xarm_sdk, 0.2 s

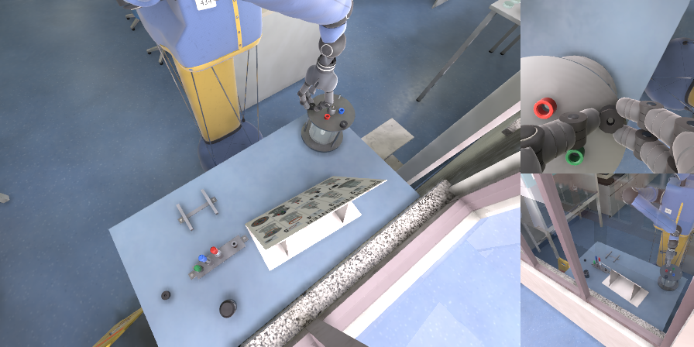R 545 159 193, -1 1 -100, -93 -37 1, 14, tips 0 -18 176, 15 18 177, -15 18 177. Base. Camera 962 -373 922, -35 24 -90, 55 83 0
arm.set_servo_cartesian([545.2, 158.8, 193.1, 179.7, 0.5, -68.5])
arm.set_gripper_position(77)
arm.move_thumb(0.0, -18.3, 176.0)
arm.move_index(15.2, 18.2, 177.4)
arm.move_middle(-15.2, 17.7, 177.5)
base.move(0.0, 0.0, 0.0)

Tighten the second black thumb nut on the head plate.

arm.set_servo_cartesian([545.1, 157.6, 194.1, 179.6, 0.5, -93.5])
arm.set_gripper_position(2)
arm.move_thumb(0.0, -0.3, 167.9)
arm.move_index(15.2, 5.4, 172.8)
arm.move_middle(-15.2, 4.2, 172.2)
